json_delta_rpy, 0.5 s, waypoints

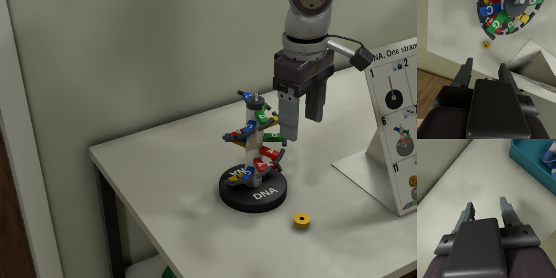R 275 -558 1005, 46 -37 -80, -63 -78 0, 60. L 187 394 1011, -1 -3 -100, 30 -95 2, 60. Base. Camera -444 941 1522, 72 -42 -55, -52 -86 -1

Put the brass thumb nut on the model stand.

{"right": {"position": {"x": 0.1, "y": -0.2, "z": 0.1}}, "left": {"position": {"x": -20.3, "y": -11.3, "z": -160.2}, "rotation": {"roll": 4.4, "pitch": -9.9, "yaw": 4.2}}, "base": {"forward": 0.1, "left": 0.0, "turn_left": 0.0}}
